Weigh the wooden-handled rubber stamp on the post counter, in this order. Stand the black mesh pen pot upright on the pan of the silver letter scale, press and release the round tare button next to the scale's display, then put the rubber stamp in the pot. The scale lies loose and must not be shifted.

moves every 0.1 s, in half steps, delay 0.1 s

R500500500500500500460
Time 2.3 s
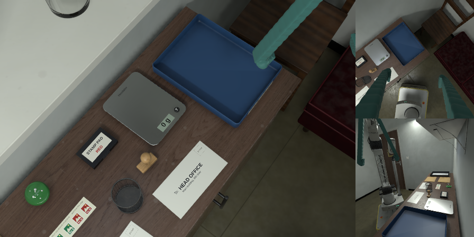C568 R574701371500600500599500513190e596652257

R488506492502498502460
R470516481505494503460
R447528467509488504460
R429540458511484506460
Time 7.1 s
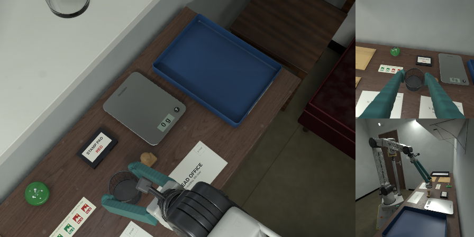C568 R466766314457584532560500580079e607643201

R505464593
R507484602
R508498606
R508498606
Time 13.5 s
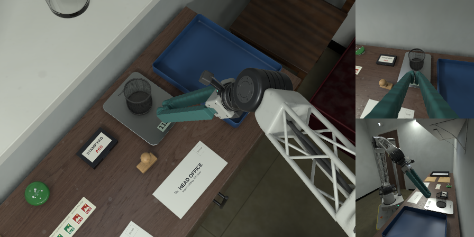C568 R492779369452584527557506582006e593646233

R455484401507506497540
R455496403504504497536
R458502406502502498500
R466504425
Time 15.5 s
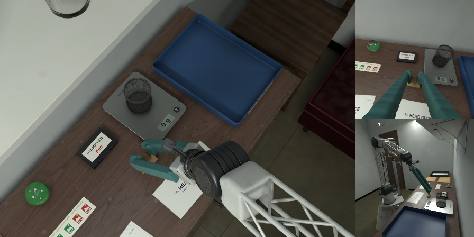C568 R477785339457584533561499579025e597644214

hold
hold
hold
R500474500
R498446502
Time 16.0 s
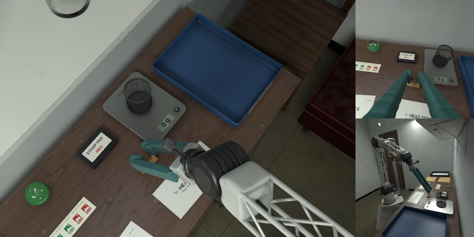C568 R477784339457584533561500579025e597643213

R498414509
R497400517
R496392533
R491400552
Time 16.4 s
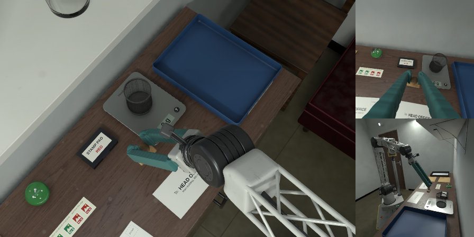C568 R477766342457584533561500579025e599643211

R488422576
R483444595
R482472609
R482490613503500504500
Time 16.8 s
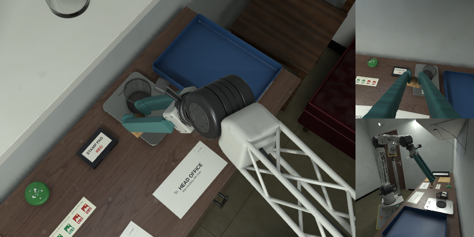C568 R474751359458585532560500580025e594644219

R481500615
R482506609
R487514584
R492520554
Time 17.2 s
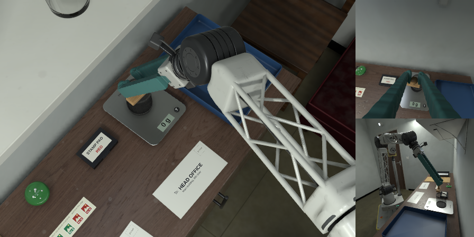C568 R470752382457585531560501580025e584648238

R497512525
hold
hold
hold
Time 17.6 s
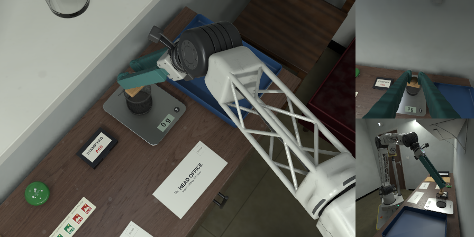C568 R470754387456584533560500580025e582650243

hold
R500512502
R502526502
R502540500
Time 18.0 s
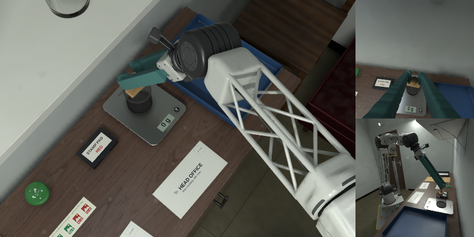C568 R470757387456584533560500580025e581650243

R502548498
R500558500
R500558500
R500544500
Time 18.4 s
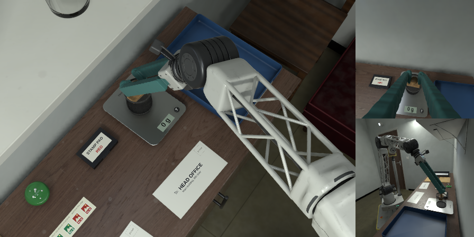C568 R470767387456584533560500580025e581650244

R502530500
R502514500
hold
R500498500500500498500
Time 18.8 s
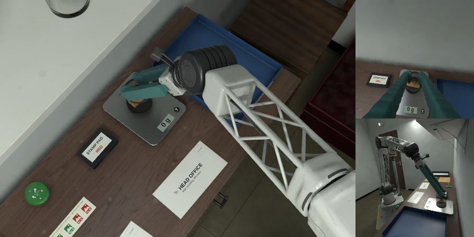C568 R470772387456584533560500580025e580650246

hold
hold
R500500500500500502510
R500500500500500502506
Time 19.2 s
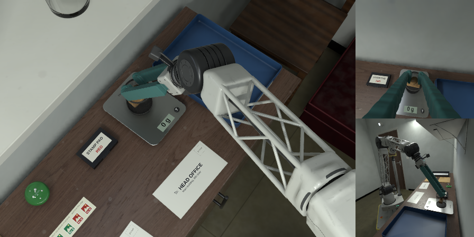C568 R470772387457584533560500580025e580651246

R500500500500500500500
hold
R500498500
R502478498
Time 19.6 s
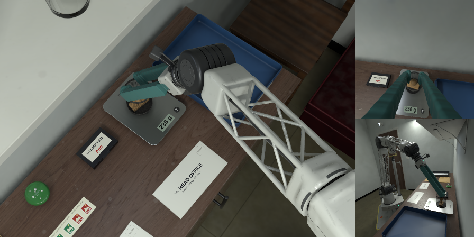C568 R470772387457584533560500580031e580651246

R507454495500500500540
R525432481500500500540
R541422470500500500540
R553418459500500500540
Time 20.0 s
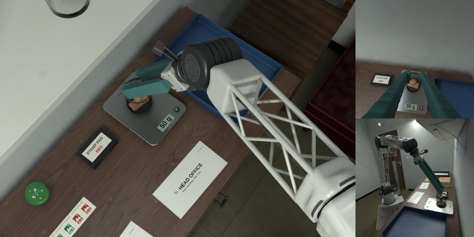C568 R473762384457584533560500580037e582649242

R555428459500500500540
R547442467500500500540
R532460476500500498540
R516482487498500498533
